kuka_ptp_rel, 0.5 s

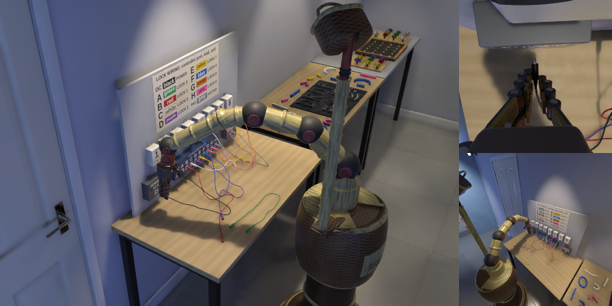R joints -39 46 20 56 -4 50 26, 658 488 111, 13 4 -99, 27 -96 0, 11. Torso joints 240. Base. Camera -832 1452 1453, 62 -57 -54, -67 -74 1

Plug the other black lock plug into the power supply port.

PTP_REL {A1 0.30, A2 1.20, A3 -0.67, A4 -1.27, A5 0.11, A6 0.74, A7 -0.41}
GRIP(0.0)
